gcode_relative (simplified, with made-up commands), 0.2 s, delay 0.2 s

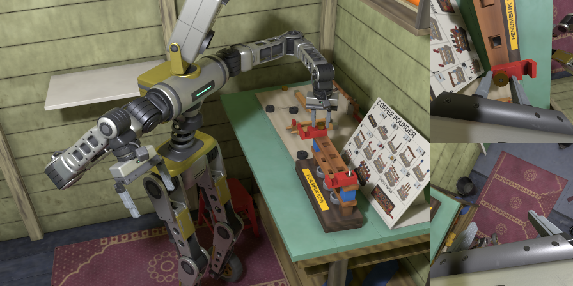R 336 -471 422, 42 0 -91, 0 -100 0, 110. L 387 320 230, 0 0 -100, -93 -38 0, 38. Base. Camera 1027 -1013 1162, -54 62 -57, 78 62 -7

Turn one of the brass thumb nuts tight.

T2 G91 G1 X0.0 Y0.5 Z0.2 A0.0 B0.0 C24.4 S38.3
